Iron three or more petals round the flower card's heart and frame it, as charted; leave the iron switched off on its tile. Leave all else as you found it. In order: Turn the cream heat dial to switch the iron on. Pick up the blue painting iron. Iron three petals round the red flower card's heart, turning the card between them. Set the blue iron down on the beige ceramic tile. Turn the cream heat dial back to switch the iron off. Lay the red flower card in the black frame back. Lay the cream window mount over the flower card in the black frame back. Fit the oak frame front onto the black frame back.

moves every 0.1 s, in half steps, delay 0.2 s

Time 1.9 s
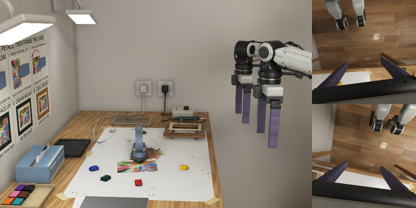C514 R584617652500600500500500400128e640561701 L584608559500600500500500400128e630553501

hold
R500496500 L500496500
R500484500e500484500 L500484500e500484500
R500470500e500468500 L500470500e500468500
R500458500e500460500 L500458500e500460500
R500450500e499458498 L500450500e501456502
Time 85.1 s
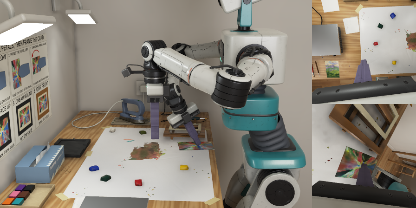C514 R546655683544589514585454527000e528565742 L499607562500600500497500600000e546556506

R511506503
R518506504
R530506504
R536506503
R543506504
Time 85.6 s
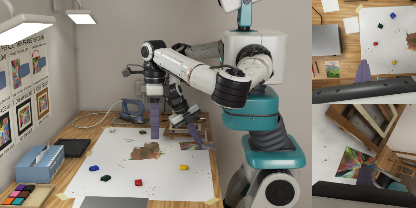C514 R548655683544589514585454527000e528565743 L499607562500600500497500600000e546556506

R542506502
R534506504
R525504505
R515496503
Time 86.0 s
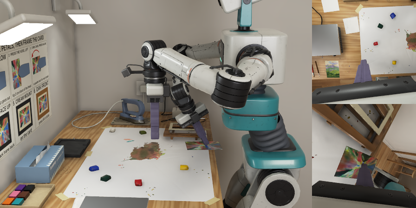C514 R556655684544589514584454527000e530567744 L499607562500600500497500600000e546556506

R507486501
R500468500
R497456499e497468504
R500462500
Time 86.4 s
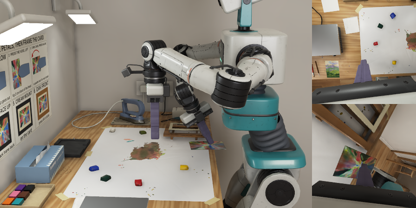C514 R559652684545588514584453527000e531565745 L499607562500600500497500600000e546556506

R500474500
R500486500
hold
R500498500
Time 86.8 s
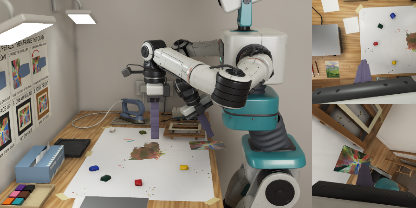C514 R559645684545588514584453527000e530561746 L499607562500600500497500600000e546556506

hold
hold
hold
hold
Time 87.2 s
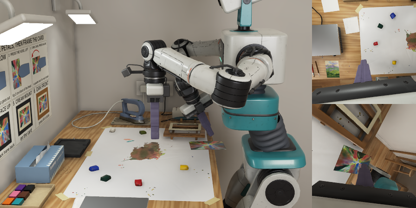C514 R559645684545588514584453527000e530561746 L499607562500600500497500600000e546556506

R499502498
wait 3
R494498485496512502500
R485496465489528506510
R471492443481546510506
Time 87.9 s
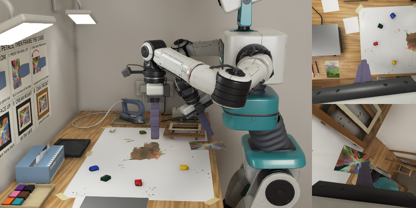C514 R558645684545588513585453526000e531561746 L499607562500600500497500600000e546556506

R457488425475564513507
R444486421470576512500
R434484429467580511507
R427482444466580509500e570504553
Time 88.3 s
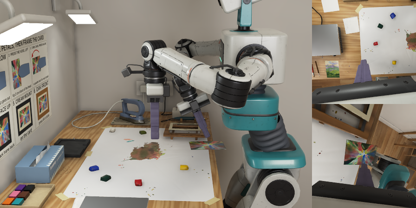C514 R551643670536591482593462496002e539562755 L499607562500600500497500600000e546556506

R422482460464580508500
R424482482460580506500
R429482504459578504505
R445482528455574501500
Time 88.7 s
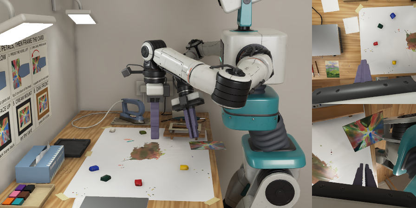C514 R534639659507583444578461451009e557564766 L499607562500600500497500600000e546556506

R462484543453566501500
R480490531471540502500
R492496511491512500500e531508503
Re516516500
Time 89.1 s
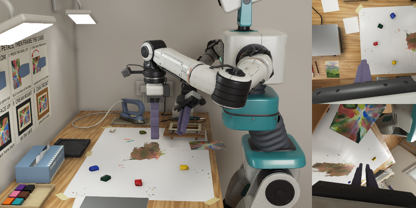C514 R524635666472561426547442434014e580563773 L499607563500600500497500600000e546556506

R500502500500500500500
R500500500e512512501
Re515518499
hold
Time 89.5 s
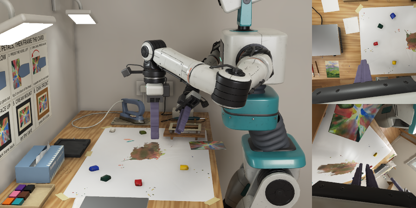C514 R523635666470560426546441434014e583566773 L499607562500600500497500600000e546556506

Re512516498
hold
Re514518497
Re516520496
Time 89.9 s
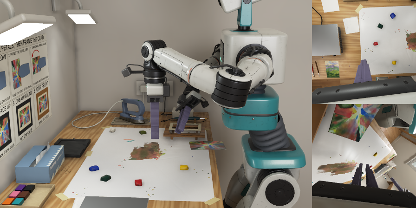C514 R523635666471560426546441434014e585569773 L499607562500600500497500600000e546556506

Re517518498
Re516518496
Re518522495
Re519526492
